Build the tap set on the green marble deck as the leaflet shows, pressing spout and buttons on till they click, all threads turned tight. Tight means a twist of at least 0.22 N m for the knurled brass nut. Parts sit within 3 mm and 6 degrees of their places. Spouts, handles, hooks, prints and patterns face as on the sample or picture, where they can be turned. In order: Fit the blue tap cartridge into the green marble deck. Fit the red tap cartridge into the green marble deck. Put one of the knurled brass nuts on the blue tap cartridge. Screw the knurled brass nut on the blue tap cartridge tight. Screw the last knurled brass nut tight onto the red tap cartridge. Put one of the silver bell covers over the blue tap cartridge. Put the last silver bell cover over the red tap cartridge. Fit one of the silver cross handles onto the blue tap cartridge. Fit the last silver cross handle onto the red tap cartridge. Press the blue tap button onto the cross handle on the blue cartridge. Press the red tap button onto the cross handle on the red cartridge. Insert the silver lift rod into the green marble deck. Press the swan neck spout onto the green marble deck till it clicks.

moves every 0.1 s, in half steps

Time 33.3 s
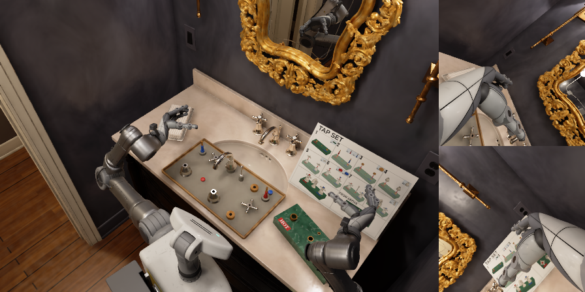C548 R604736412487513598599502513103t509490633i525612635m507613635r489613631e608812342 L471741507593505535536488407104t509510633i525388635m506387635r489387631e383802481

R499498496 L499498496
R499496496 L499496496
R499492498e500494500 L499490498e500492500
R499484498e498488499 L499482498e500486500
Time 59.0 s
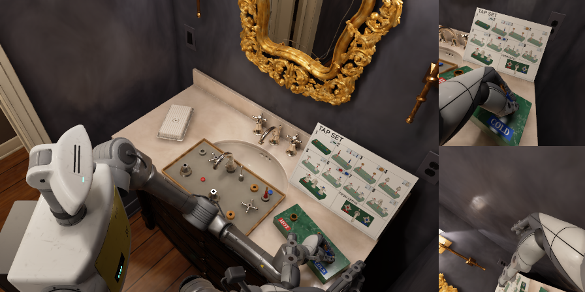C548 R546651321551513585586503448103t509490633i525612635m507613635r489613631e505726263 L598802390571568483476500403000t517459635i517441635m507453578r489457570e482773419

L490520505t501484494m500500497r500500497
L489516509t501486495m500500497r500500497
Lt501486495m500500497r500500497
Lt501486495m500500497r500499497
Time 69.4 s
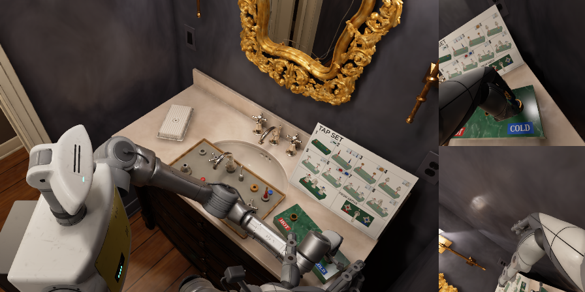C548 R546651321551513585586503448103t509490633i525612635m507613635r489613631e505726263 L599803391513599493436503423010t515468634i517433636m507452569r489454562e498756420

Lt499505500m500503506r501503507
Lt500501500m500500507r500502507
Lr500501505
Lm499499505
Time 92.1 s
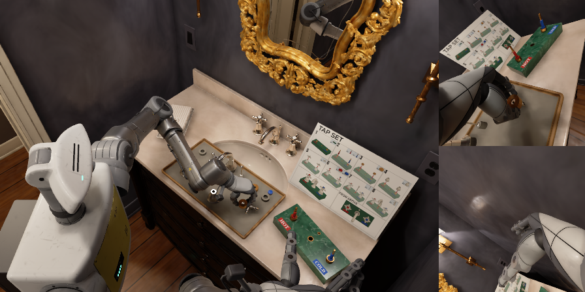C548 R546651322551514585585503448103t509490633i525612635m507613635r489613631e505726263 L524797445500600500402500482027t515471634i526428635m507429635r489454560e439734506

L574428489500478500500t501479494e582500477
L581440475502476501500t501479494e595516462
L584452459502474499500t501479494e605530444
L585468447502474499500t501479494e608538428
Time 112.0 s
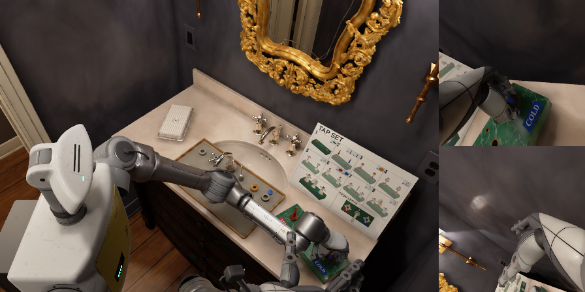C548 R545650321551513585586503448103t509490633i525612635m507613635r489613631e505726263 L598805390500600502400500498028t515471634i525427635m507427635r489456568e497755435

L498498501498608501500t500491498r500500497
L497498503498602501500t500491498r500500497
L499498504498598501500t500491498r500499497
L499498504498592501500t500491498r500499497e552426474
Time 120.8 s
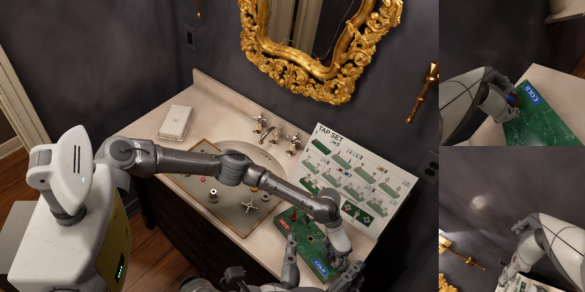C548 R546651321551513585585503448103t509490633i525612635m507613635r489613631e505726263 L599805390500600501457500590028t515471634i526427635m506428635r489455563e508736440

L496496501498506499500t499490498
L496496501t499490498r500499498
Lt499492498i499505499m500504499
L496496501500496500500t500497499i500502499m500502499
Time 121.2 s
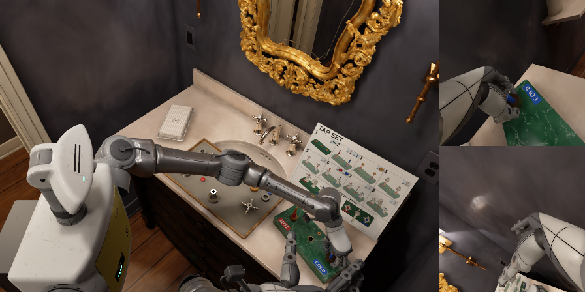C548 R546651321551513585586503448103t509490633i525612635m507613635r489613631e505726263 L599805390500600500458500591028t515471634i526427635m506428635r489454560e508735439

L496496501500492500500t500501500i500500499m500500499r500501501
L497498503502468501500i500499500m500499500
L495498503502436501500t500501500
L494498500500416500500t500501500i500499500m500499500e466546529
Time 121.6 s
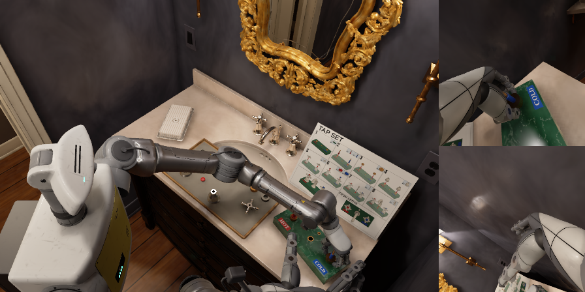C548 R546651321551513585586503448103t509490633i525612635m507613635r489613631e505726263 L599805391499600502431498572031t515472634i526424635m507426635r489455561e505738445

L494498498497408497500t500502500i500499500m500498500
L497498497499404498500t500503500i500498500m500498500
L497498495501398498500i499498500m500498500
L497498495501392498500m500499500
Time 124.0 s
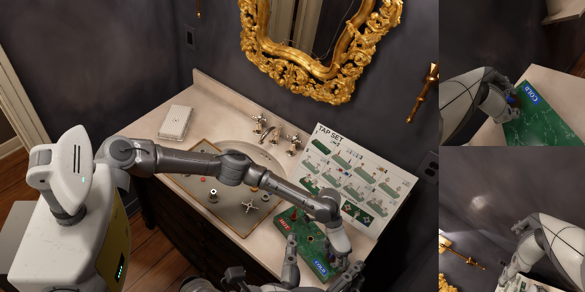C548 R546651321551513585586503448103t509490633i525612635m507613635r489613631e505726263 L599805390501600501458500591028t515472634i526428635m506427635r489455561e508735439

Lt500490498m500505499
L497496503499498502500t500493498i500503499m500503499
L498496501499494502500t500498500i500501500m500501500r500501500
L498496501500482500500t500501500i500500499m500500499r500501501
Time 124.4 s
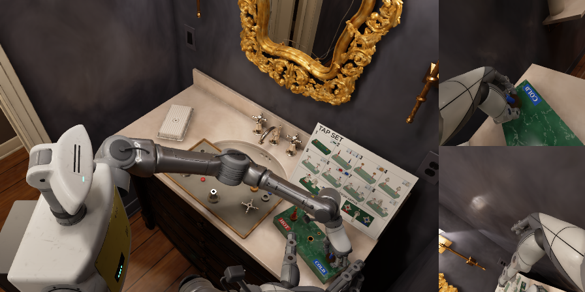C548 R546651321551513585586503448103t509490633i525612635m507613635r489613631e505726263 L599805390500600500455500589030t515472634i526427635m506427635r489454561e508735439

L497498503500454500500t500501500i500499500e475536528
L495500503500426500500t500501500m500499500e458570521
L496498501500410500500t500501500i499499500m500498500
L496496499501402498500t500502500i499499500m500498500
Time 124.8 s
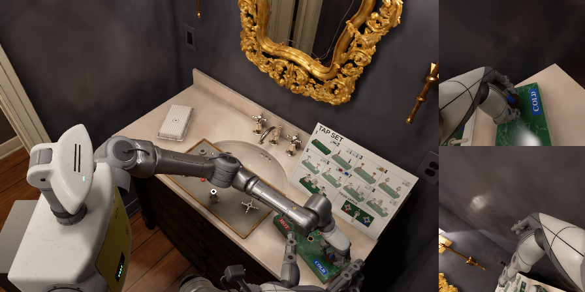C548 R546650322551513585586503448103t509490633i525612635m507613635r489613631e505726263 L598805391499600501415498553033t515473634i526425635m507425635r489454561e501746445

L497498497501398498500
L497500497501394498500t500500501i500498500r500501502
L497500497501392498500t501496500m500503500r500502510
L497500497502392499500t501495500
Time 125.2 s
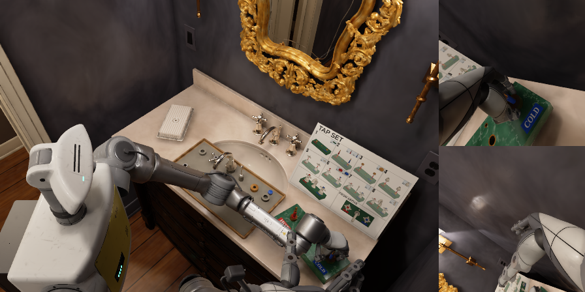C548 R546651321551513585586503448103t509490633i525612635m507613635r489613631e505726263 L598805390499600499403499477033t515473634i526422635m506425635r489456567e497756433

L497500497502424499500t501494500m500504501r500501507
Lt500499500i500499501m500504501
L498498501502520501500t501493498i500502500m500502499
L497498503502562501500t502483495i499507499m500507497r500500497
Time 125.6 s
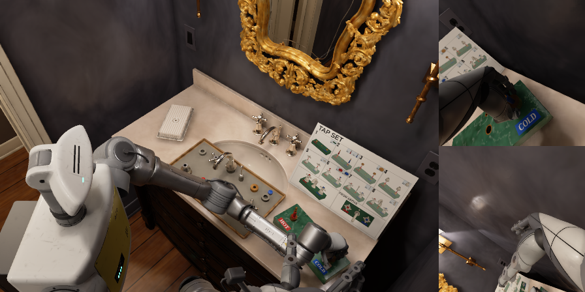C548 R546651321551513585586503448103t509490633i525612635m507613635r489613631e505726263 L598805390499600500405499468031t515472634i526423635m506426636r489457571e497757425

L497498503500584500500t503473491i499513497m500512494
L497498503500590500500t503472490i499511497m500513494r500500497e505476573
L499498504498592499500t503472490i499510497m500515494r500500497
L499496502498592499500t502473491r500500497
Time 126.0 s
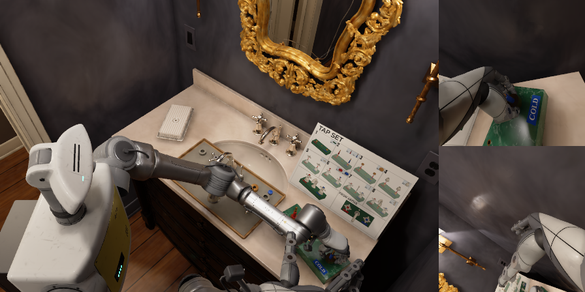C548 R545650322551513585586503448103t509490633i525612635m507613635r489613631e505726263 L598805390500600501403499525027t515469634i526427634m506427635r489456568e497753441

L499494502498568499500t502473491r500500497
L500494500498530499500t502473491r500499497
Lt502473491r500499497
Lt502473491m500514495r500499497
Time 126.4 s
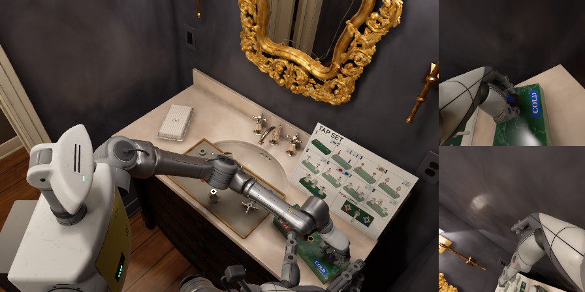C548 R546651321551513585586503448103t509490633i525612635m507613635r489613631e505726263 L598805390500600501415500553027t515470634i526426634m506427635r489456563e499749445

Lt502473491r500499497
L498496499500518500500t502473491
L498496499499544502500t502473491r500499499
L498498499499562502500t502473491r500499499
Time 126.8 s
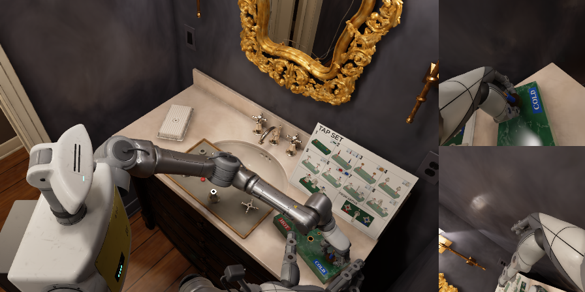C548 R546651322551513585586503448103t509490633i525612635m507613635r489613631e505726263 L599805391500600501424499565026t515469634i525426634m507428635r489455561e501745445

L498496499500566500500t502474491i499512497
L497496497500550500500t502474491
Lt502474491m500512495
Lt502474491
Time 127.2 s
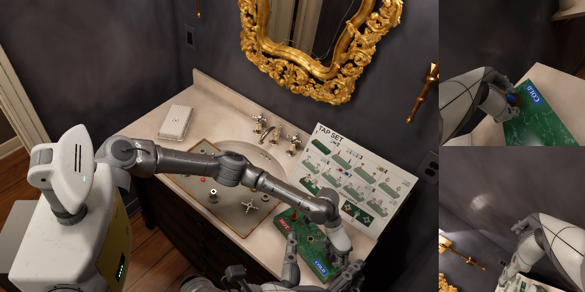C548 R546651322551513585586503448103t509490633i525612635m507613635r489613631e505726263 L599805391500600501449499586026t515469634i525425635m506429634r489454560e506739441

L492496498500502500500t501474491
Lt501474491
Lt501475491i499512497
L493496496500502500500t500488497i500506499m500505498
Lt500501500i500499500m500500501
Lm500499500
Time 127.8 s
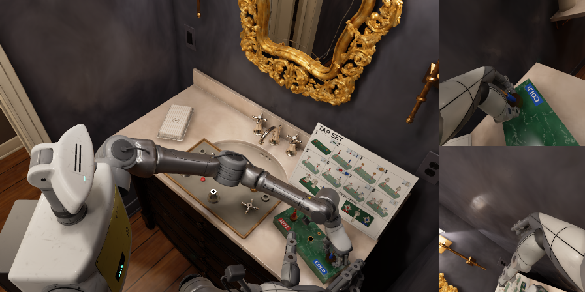C548 R546651322551513585586503448103t509490633i525612635m507613635r489613631e505726263 L599805391500600500449500586027t515470634i525425635m506429634r489454560e506739440

Li500499500
Lt500499499i500499500m500499499
Lt500500499i500498500m500499499
Lt499504500i500494500m500494500r500501501
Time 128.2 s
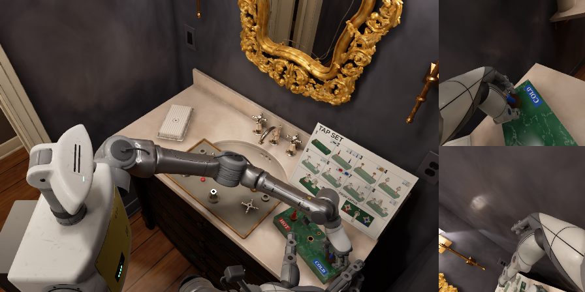C548 R546651321551513585586503448103t509490633i525612635m507613635r489613631e505726263 L599805390500600500450500587032t515473634i525423635m506427634r489454560e506739440

Lt499506500m500493500r500502505
Lt499506500m500494501r500502508
Lt499503500i500499501r500502508
Li500501501r500501506
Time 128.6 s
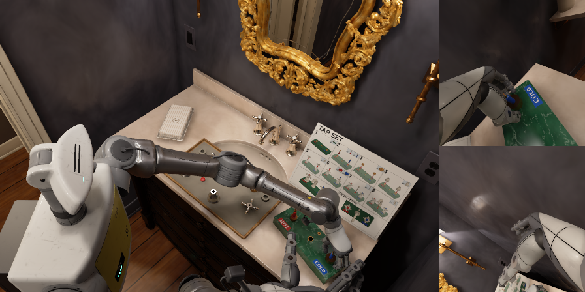C548 R546651321551513585586503448103t509490633i525612635m507613635r489613631e505726263 L599805390500600500450500587044t514479634i525418635m506420635r489456567e506739440

Li500502500
Lr500500502
hold
hold
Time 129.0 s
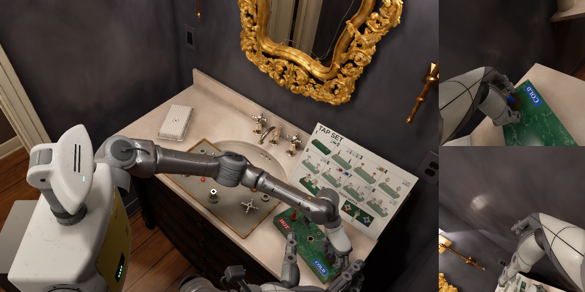C548 R546651321551513585586503448103t509490633i525612635m507613635r489613631e505726263 L599805390500600500450500587043t514479634i525420635m506420635r489457571e506739440

hold
hold
L494496500
hold
hold
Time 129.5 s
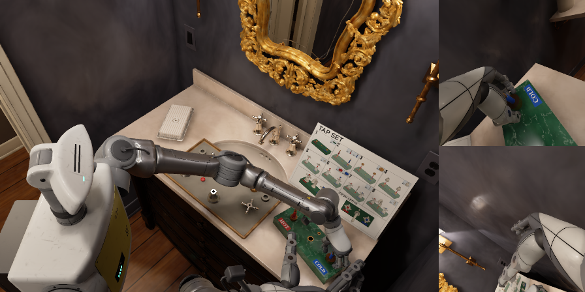C548 R546651321551513585586503448103t509490633i525612635m507613635r489613631e505726263 L599805390500600500450500587043t514479634i525420635m506420635r489457571e506739441

L496496501
hold
L496492501
L496474501
L496452501
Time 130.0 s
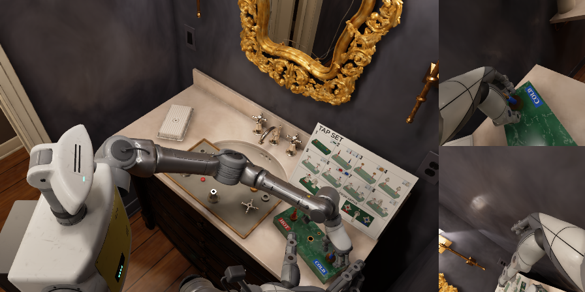C548 R546651321551513585586503448103t509490633i525612635m507613635r489613631e505726263 L599802390500600501450500587043t514479634i525420635m506420635r489457571e506738442

L496436499
L495426503t500501500i500499500m501499500
L488424513500496500500
L479426529500488500500m500499500
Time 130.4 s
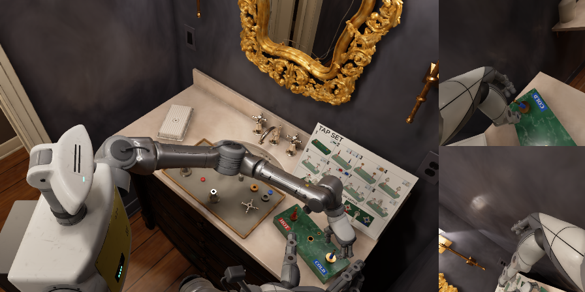C548 R546651321551513585586503448103t509490633i525612635m507613635r489613631e505726263 L597786392501600501448500585044t514479634i525419635m507419635r489457571e506734449

L464430550499482502500
L452436569499476502500
L444448581498474499500e451490594
L440464588498472501500
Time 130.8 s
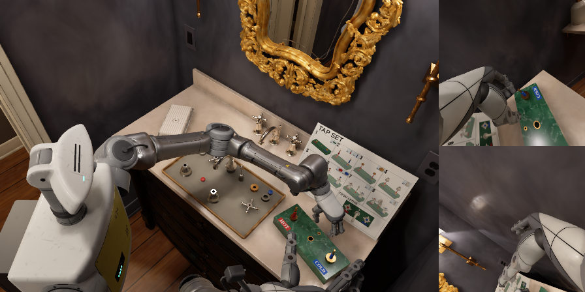C548 R546650321551513585586503448103t509490633i525612635m507613635r489613631e505726263 L587774407501600500434500575045t514479634i525419635m506419635r489457571e497732468

L437478591499470502500
L436488593499468502500
L436496593499470502500
L434498593499470502500
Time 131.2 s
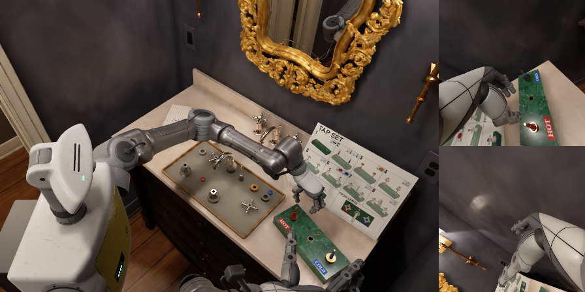C548 R546651322551513585586503448103t509490633i525612635m507613635r489613631e505726263 L574772427501600500418500557045t514480634i525419635m506419635r489457571e481731486

L434500593499472502500
L436500593499472502500
L436500593502472501500
L435502591502472501500
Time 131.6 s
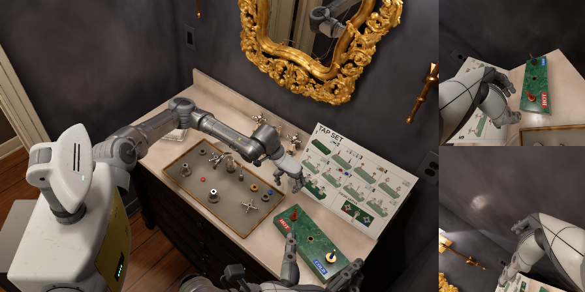C548 R546650322551513585586502448103t509490633i525612635m507613635r489613631e505726263 L560772447501600500408501539045t514480634i525419635m506419635r489457571e462729500

L435508591499470502500
L437518590499468502500
L440532586501468502500
L444548579502468501500
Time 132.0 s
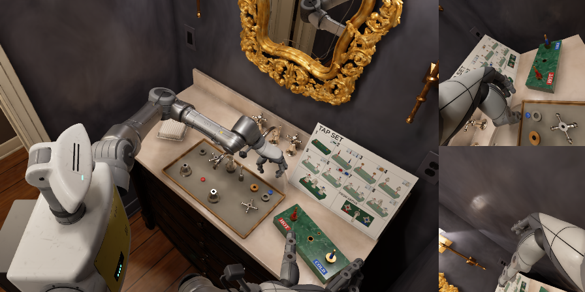C548 R545650322551513585586502448103t509490633i525612635m507613635r489613631e505726263 L547777467500600500401500516045t514480634i525419635m506419635r489457571e443725508

L450566568502468501500
L457582558502470501500
L465590548500472500500
L469592539500474500500
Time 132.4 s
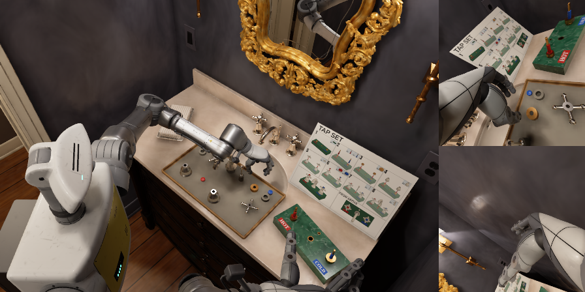C548 R546651322551514585586503448103t509490633i525612635m507613635r489613631e505726263 L538795479500600499400500494045t514480634i525419635m506419635r489457571e431732508

L477576528502478501500
L484552518502486501500
L491524508502494501500
hold
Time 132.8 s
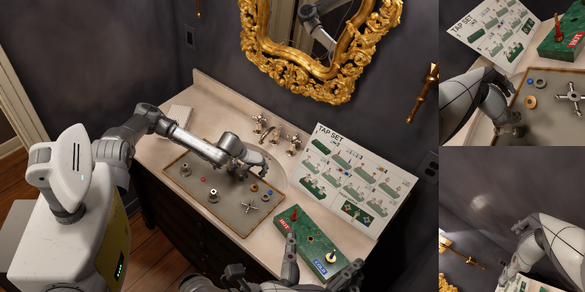C548 R546651322551514585586503448103t509490633i525612635m507613635r489613631e505726263 L536805483499600500401499485045t514480634i525419635m506419635r489457571e426741505

hold
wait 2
L499498498
L501498496
hold
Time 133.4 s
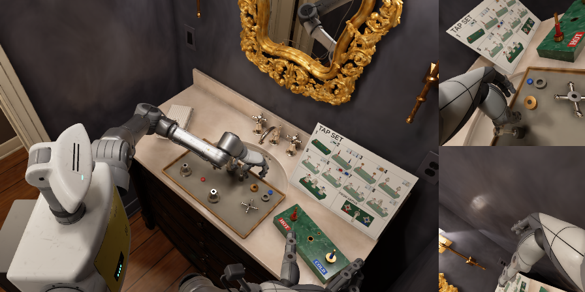C548 R546651322551513585586503448103t509490633i525612635m507613635r489613631e505726263 L536805483499600500401499485045t514480634i525419635m506419635r489457571e427741505

hold
L497498495
L498508487501498498500
L501518477
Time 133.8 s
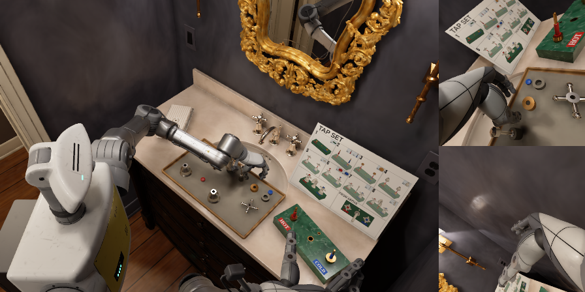C548 R546651322551513585586503448103t509490633i525612635m507613635r489613631e505726263 L536806482500600500401500484045t514480634i525419635m506419635r489457571e427742504

L501528471
L502530471
L501528477
L500524487
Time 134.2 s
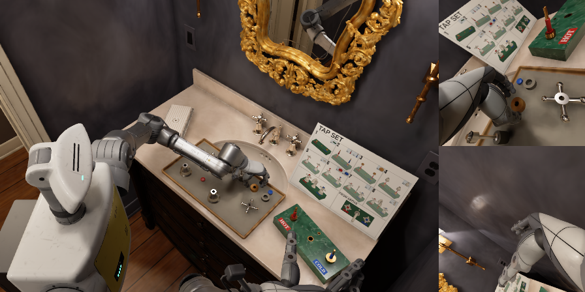C548 R546651322551514585586503448103t509490633i525612635m507613635r489613631e505726263 L537813476500600500401500484045t514480634i525419635m506419635r489457571e428749500

L497522495
L497520497
L498510499
L498502499
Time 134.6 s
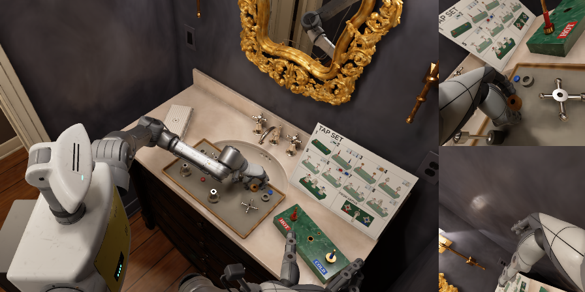C548 R546650322551514585586502448103t509490633i525612635m507613635r489613631e505726263 L537817476500600500401500484045t514480634i525419635m506419635r489457571e428752498

hold
Lt500498500m500502500
Lt501495500i500504500m500505500
Lt501492500i500507500m500508500
Lt502490500i500510500m500510500
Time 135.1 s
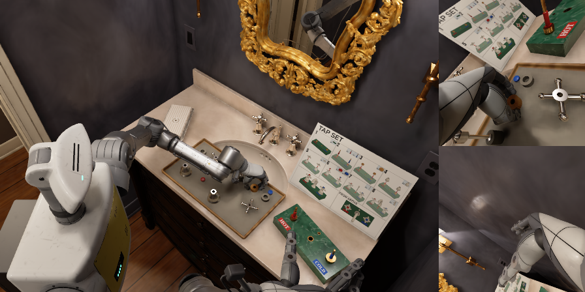C548 R546651322551513585586503448103t509490633i525612635m507613635r489613631e505726263 L537817476500600500401500484034t515474634i525424635m506425635r489457571e428752498

Lt501497500i500509500m500505500
Lt500502500i500504500m501500500
Lt500496499i500499500m500502499
Lt501486497i500502499m500506498r500499498
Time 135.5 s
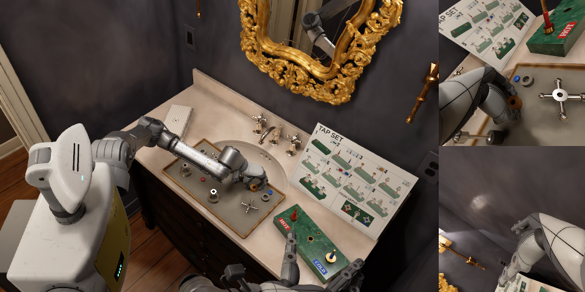C548 R546651322551513585586503448103t509490633i525612635m507613635r489613631e505726263 L537817476500600500401500484030t515473634i525427635m507427635r489457571e428752498

Lt502482496i499504499m499508498r500500497
Lt501485496m500508497r500500497
Lt501486496i499507498m500509497r500500497
Lt501486497r500500497
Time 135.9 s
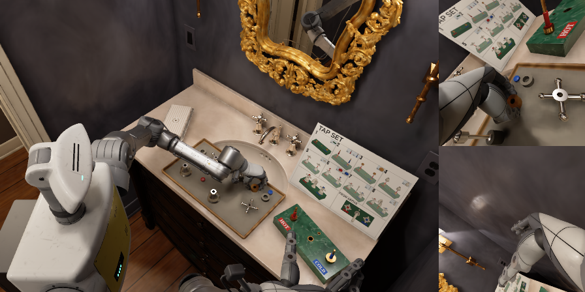C548 R546651322551513585586503448103t509490633i525612635m507613635r489613631e505726263 L537817476500600500401500484027t515471634i525427635m507427635r489456568e428752498

Lt501486497r500500497
Lt501485497m500509497r500499497
Lt501484496r500499497
L499494498t501483496r500499497
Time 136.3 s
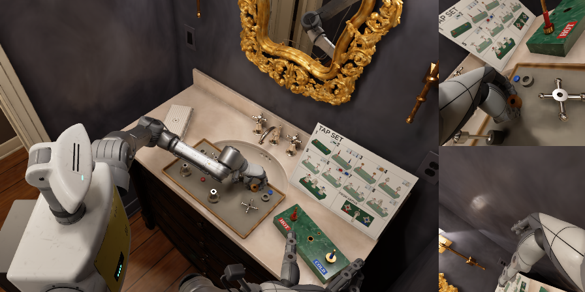C548 R546651322551513585586503448103t509490633i525612635m507613635r489613631e505726263 L537817476500600500401500484027t515471634i526428635m507428635r489455563e428752498

L502478494t501483495i499507498m499510496r500499497
L508460486t501482495
L523448465t501482495i499508498r500499499e536486505
L540440445t501481494r500499499
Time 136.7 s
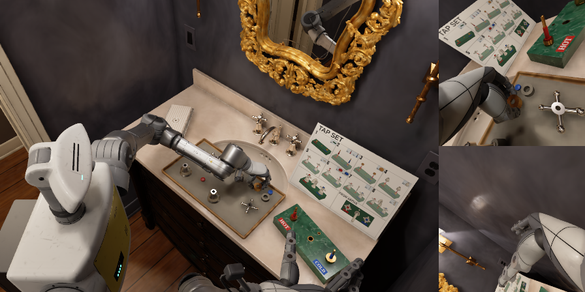C548 R545650322551513585586502448103t509490633i525612635m507613635r489613631e505726263 L540810473500600500401500484027t515471634i526428635m506428635r489454561e431750499

L550434434500502500500t502479494i499509498m500511496
L553432430t501480494
L553434430t501480494
L553434430t501480494
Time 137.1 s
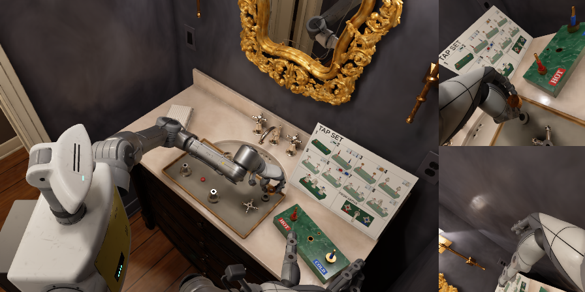C548 R546651322551514585585503448103t509490633i525612635m507613635r489613631e505726263 L553795457500600500401500485027t515471634i526428635m507428635r489454560e446750496

L554436427500502500500t501480494
L554444425t501480494
L557456423t501480494
L557472423t501480494
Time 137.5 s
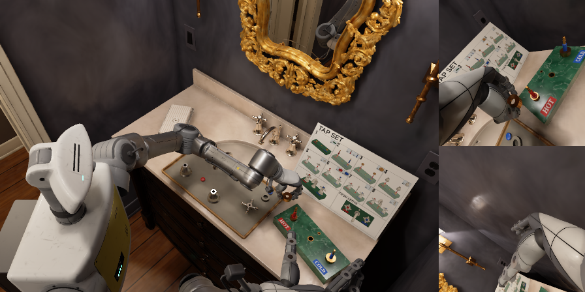C548 R546651322551514585585503448103t509490633i525612635m507613635r489613631e505726263 L565785441500600500401500485027t515471634i526428635m507428635r489454560e464750487

L547488435t501480494
L533500454t501480494
L515502477499502498500t501480494
Lt501480494
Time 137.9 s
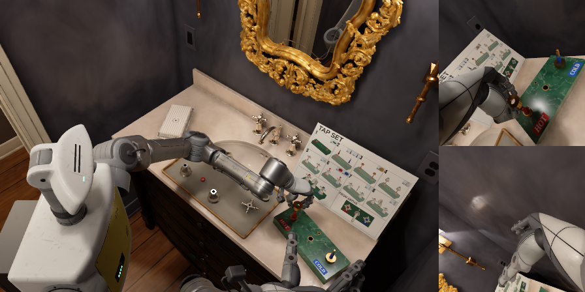C548 R546651321551513585586503448103t509490633i525612635m507613635r489613631e505726263 L572785433500600500401500486027t515471634i526428635m507428635r489454560e474752478

L496498501t501480494
Lt501480494
Lt501480494
Lt501480494
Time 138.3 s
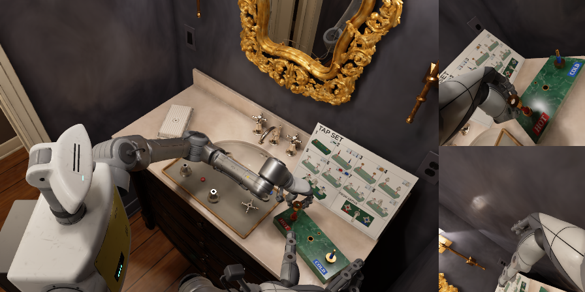C548 R546651322551513585586503448103t509490633i525612635m507613635r489613631e505726263 L572785433500600500401500486027t515471634i526428635m507428635r489454560e474752478

L498498499t501480494i498510497
L498498501t501480494
Lt501480494
L496498501t501480494
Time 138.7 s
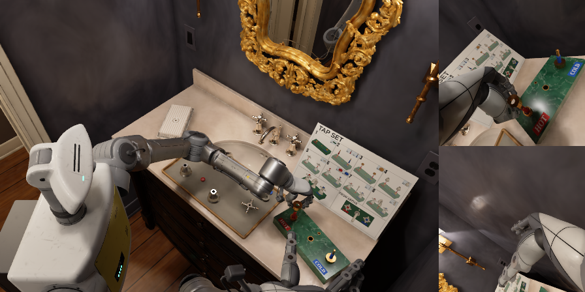C548 R546651322551513585586503448103t509490633i525612635m507613635r489613631e505726263 L572785433500600500401500486027t515471634i526428635m507428635r489454560e474752479

Lt501480494
L498498499t501480494
L498500499t501480494
L496502499502500501500t501480494
L494504498t501480494
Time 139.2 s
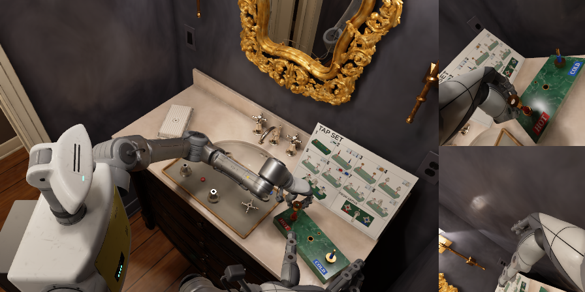C548 R546651322551513585586503448103t509490633i525612635m507613635r489613631e505726263 L572785433500600500401500486027t515471634i526428635m507428635r489454560e473752479

L497506497t501480494
L497512497t501480494
L496520499t501480494
L498528499t501480494e499506496
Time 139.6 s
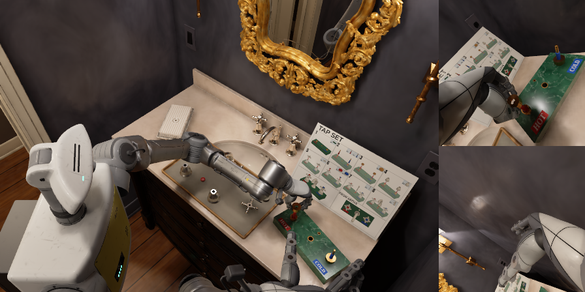C548 R546651322551513585586503448103t509490633i525612635m507613635r489613631e505726263 L571789433500600501401500486027t515471634i526428635m507428635r489454560e473754478

L498532499t501480494
L498534499t501480494
L498534499t501480494
L498532501t501480494
